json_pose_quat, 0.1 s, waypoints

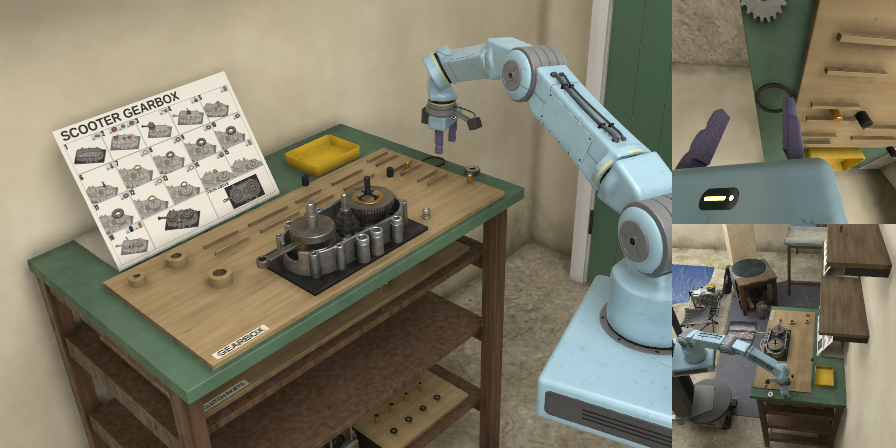R 634 -407 51, 4 2 -100, -2 100 2, 67. Camera -102 1148 847, 48 -72 -50, -85 -52 -8
{"arm": {"position": [0.634, -0.407, 0.051], "rotation": [0.022, -0.012, 1.000, 0.012], "gripper": 0.067}}

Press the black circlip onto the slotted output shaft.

{"arm": {"position": [0.634, -0.407, 0.050], "rotation": [0.021, -0.094, 0.995, 0.009]}}
